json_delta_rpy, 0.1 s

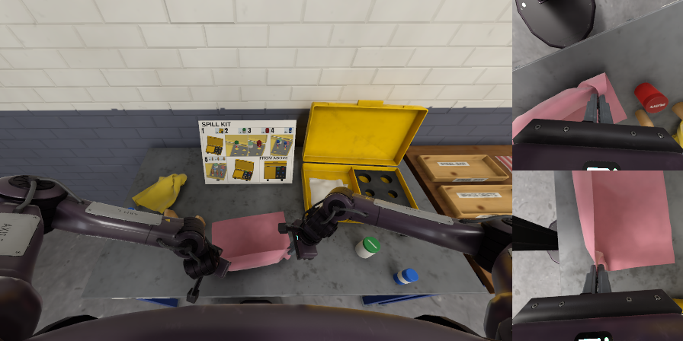R 336 -121 95, -8 26 -96, 100 7 -6, 2. L 303 134 76, 22 0 -98, 41 91 9, 3. Base. Head 0 52. Camera 131 0 797, 62 0 -78, 0 -100 0

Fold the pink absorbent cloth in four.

{"right": {"position": {"x": -1.2, "y": -0.2, "z": -1.8}, "rotation": {"roll": -3.3, "pitch": -0.8, "yaw": -0.6}, "grip": 0.00}, "left": {"position": {"x": -0.7, "y": -0.2, "z": -2.2}, "rotation": {"roll": 0.4, "pitch": 1.3, "yaw": -0.1}, "grip": 0.05}}
